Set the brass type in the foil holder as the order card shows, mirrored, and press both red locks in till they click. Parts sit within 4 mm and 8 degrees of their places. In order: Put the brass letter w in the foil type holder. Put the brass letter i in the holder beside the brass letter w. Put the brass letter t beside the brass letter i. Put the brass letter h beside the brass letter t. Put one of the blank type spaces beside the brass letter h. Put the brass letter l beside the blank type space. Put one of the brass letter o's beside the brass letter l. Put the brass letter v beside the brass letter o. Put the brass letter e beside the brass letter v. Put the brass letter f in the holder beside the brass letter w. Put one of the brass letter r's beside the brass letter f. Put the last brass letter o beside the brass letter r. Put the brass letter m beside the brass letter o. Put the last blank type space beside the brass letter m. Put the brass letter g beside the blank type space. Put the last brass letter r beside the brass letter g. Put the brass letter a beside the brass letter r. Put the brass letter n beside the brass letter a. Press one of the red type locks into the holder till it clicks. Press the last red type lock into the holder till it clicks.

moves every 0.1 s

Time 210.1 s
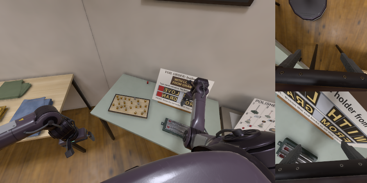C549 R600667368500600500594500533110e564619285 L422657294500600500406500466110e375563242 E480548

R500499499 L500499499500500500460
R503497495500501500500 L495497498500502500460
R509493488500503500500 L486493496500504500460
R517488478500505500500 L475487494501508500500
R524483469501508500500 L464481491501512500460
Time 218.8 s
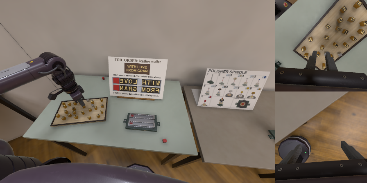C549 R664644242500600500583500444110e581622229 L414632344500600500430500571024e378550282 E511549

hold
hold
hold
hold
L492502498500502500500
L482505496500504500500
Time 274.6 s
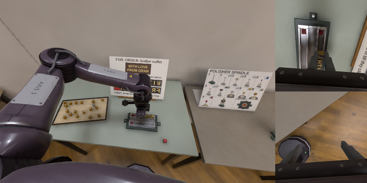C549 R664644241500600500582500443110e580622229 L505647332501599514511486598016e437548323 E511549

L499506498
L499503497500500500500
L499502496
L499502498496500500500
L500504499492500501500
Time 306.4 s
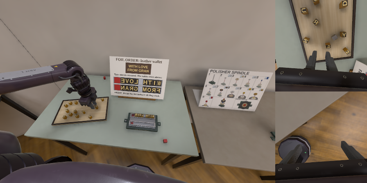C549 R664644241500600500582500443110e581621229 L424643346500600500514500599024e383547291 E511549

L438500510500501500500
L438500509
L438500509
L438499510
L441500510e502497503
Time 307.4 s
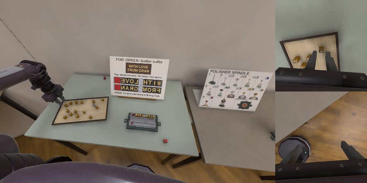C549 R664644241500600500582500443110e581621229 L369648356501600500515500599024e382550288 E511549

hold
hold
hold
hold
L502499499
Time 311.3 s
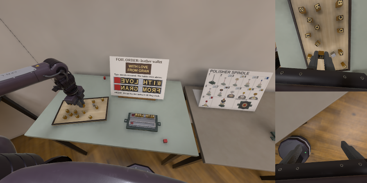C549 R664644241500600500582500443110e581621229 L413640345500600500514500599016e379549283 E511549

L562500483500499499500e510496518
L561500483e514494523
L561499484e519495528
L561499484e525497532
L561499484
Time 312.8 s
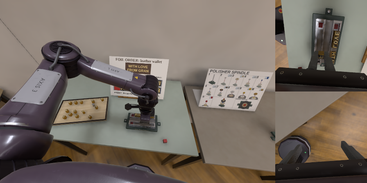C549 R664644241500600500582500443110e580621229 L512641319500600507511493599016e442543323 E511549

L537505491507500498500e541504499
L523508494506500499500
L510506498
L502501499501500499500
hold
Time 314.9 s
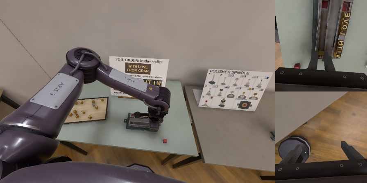C549 R664644241500600500582500443110e580622229 L521649317502599514511486598016e455548322 E511549

L500503499493500501500
L501505500491500501500
L501505500491500500500
L500503500495500500500
hold
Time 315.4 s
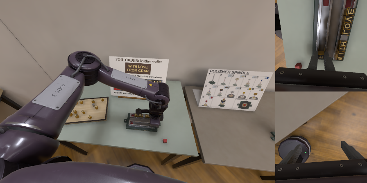C549 R664644241500600500582500443110e580622228 L522651317500600500512500599016e455551322 E511549

hold
hold
L499500500500500500510
L499500500500500500508
hold
hold
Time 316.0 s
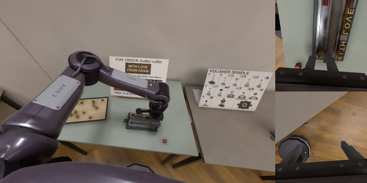C549 R664644241500600500582500443110e580622229 L522652318500600500512500599026e456551322 E511549

hold
hold
L499493499
L499483499
L493479500500499500500
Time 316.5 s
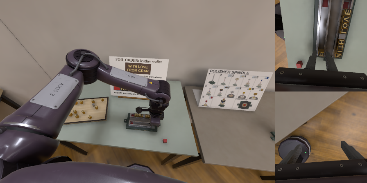C549 R664644241500600500582500443110e580622229 L522647318500600500512500599024e455549322 E511549

L484484501500497500500
L472490504500494500500
L457494508500491500500e462492500
L446496511500489500500
L439497511500487500500
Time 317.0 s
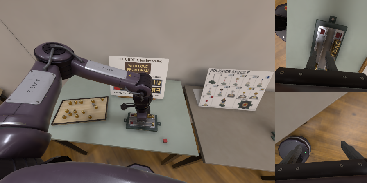C549 R664643241500600500582500443110e580621229 L501642322500600500496500600024e436544322 E511549

L436499512500486500500
L435500512500486500500e443498482
L436500512500487500500e446497477
L436500511500487500500e448499472
L436500512500486500500e451502468
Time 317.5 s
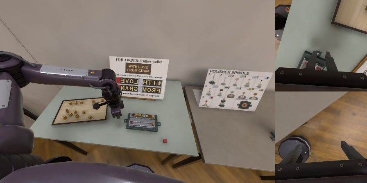C549 R664645241500600500582501443110e581622229 L466643329500600500470500595024e404544311 E511549

L436499512500486500500e456503465
L435500512500486500500e461503463
L436500512500487500500
L436499512500487501500
L435500512500486501500
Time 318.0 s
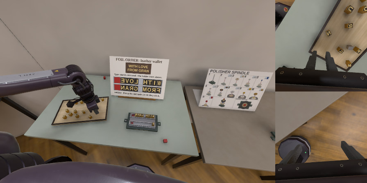C549 R664644241500600500582500443110e581621229 L431642337500600500446500584024e383546290 E511549

L439501512500487500500
L444504510500488500500
L454508508500490501500
L467513506500493501500
L481512504500496501500
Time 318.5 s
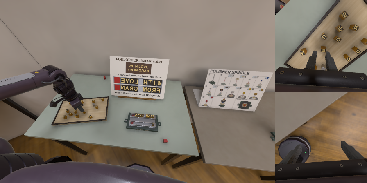C549 R664644241500600500582500443110e581621229 L406647342500600499431501573024e377550280 E511549

L493505501
hold
hold
hold
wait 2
L501500499
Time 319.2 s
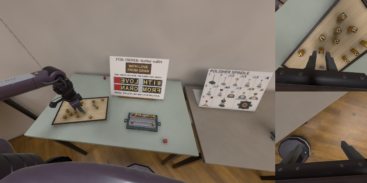C549 R664644241500600500582500443110e581621229 L405648342500600500431500572024e377550280 E511549

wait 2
L500499499
hold
L500500499
L500508500e502497505
L499516500
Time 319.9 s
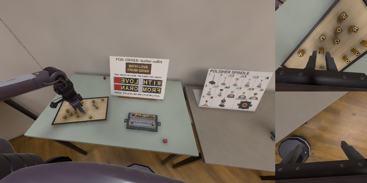C549 R664644241500600500582500443110e581621229 L406650342500600500431500572024e377550281 E511549

L499517500
L499514499
L500507499
hold
hold
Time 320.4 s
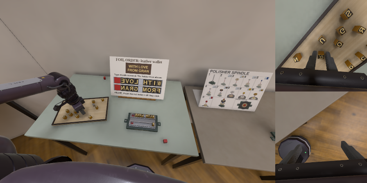C549 R664644241500600500582500443110e581622229 L405656342500600500431500572024e379551283 E511549

L500499499501500500476
hold
hold
hold
hold
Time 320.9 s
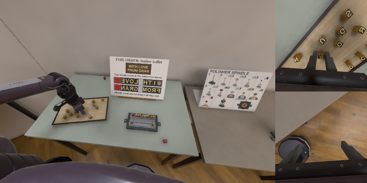C549 R664644241500600500582500443110e581622229 L405656342500600500431500572016e378551283 E511549

hold
hold
hold
L500492499
L500485499
L500478499
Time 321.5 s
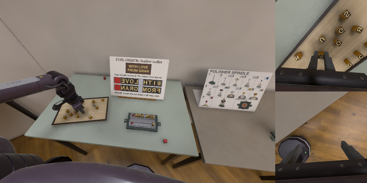C549 R664644241500600500582500443110e581622229 L406653342500600501431500573016e378551282 E511549

L501475498
L509476497500502500500
L520480495499504500500
L534485493500507500500
L546490490500510500500
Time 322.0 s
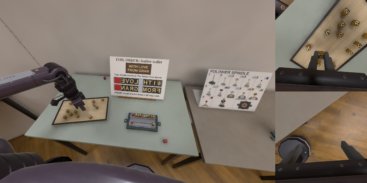C549 R664644241500600500582500443110e581622229 L414642340500600500436500577016e378549281 E511549

L554495487500512500500
L559498486500513499500
L561499486500514499500
L561500485500514500500
L561500486500514500500e534494539
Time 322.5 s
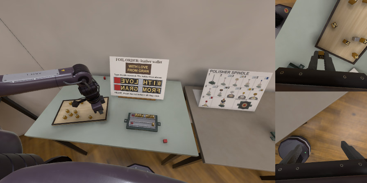C549 R664644241500600500582500443110e581622229 L446641333500600501457499590016e387548296 E511549

L561499486499513499500e538493538
L561498486500513499500e543496536
L561499485500514500500e549499535
L560500486500514500500e552500531
L560500486500514499500e554500526
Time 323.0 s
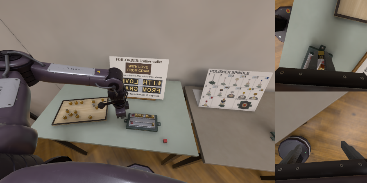C549 R664644241500600500582500443110e581622229 L480640326500600500482500598016e412545316 E511549

L560499486503514499500e559496521
L560499488505513499500e564488515
L555501489506512500500e562491509
L548503490506511500500
L536506492506509499500
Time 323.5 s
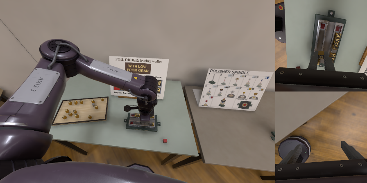C549 R664644241500600500582500443110e580621229 L511641319500600508506492599016e444542323 E511549

L523508495506506499500
L510505497504503499500
hold
hold
L499499500
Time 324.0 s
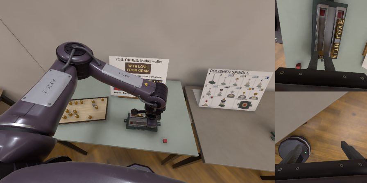C549 R664644241500600500582500443110e580622229 L518643318502599514511486598016e451544323 E511549

L499501500
L499507500
L499512499
L499510499
L499506498
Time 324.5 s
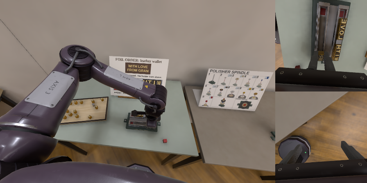C549 R664644241500600500582500443110e580622229 L518647318501599514511486598016e452546323 E511549

L499503497
L499501496
L500502498496500501500
L500504499492500501500
L501505500491500501500
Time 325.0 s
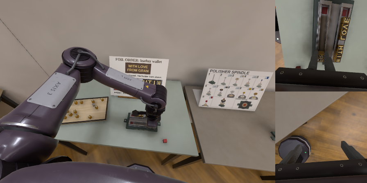C549 R664644241500600500582500443110e580621229 L518649318500600508511492599016e452548323 E511549

L501505501492500500500
L500503500495500500500
hold
hold
hold
L499500499500500500510
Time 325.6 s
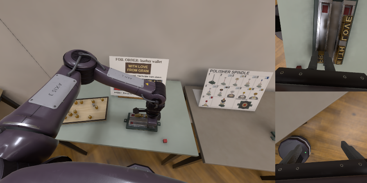C549 R664644241500600500582500443110e580622229 L519651318500600500511500599016e452550323 E511549

L499500499500500500508
hold
hold
hold
hold
L499493500
